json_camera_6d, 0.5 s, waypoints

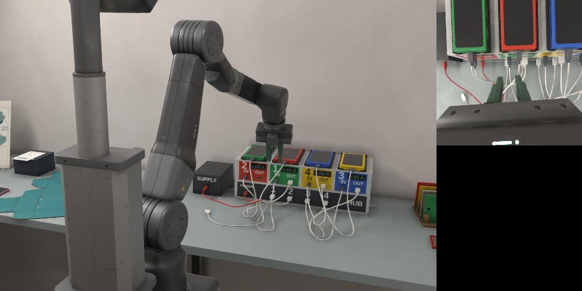R 184 38 1547, 9 79 60, 97 8 -24, 23. Base. Camera 641, 1 -96 -27
{"arm": {"position": [0.184, 0.038, 1.547], "rotation": [0.239, -0.603, 0.761, 0.967, 0.078, -0.242], "gripper": 0.023}, "base": [0.000, 0.000, 0.000]}

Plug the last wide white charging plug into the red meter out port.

{"arm": {"position": [0.005, 0.118, 1.513], "rotation": [0.001, -0.717, 0.697, 1.000, 0.010, 0.009], "gripper": 0.023}, "base": [0.000, 0.000, 0.000]}
